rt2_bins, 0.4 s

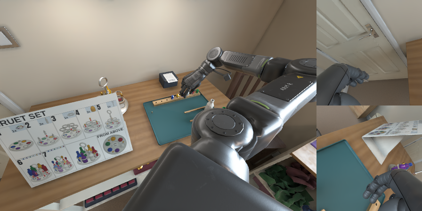R 207 -576 159, 19 -7 -98, 37 93 0, 33, tips 15 23 125, 24 71 125, 7 71 125, -10 40 66, -21 39 59. L 565 210 459, 0 0 -100, -100 0 0, 96, tips 15 12 123, 21 -106 124, 4 -106 125, -13 -107 122, -28 -104 102. Base. Head -54 46. Camera 51 -67 603, 39 -56 -73, -81 -59 2

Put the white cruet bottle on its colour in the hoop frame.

0 69 82 121 130 130 129 167 128 128 128 128 128 128 128 128 128 128 128 128 128 128 128 128 128 128 128 128 128 0 128 128 128 128 128 128 128 128 128 128 128 128 128 128 128 128 128 128 128 128
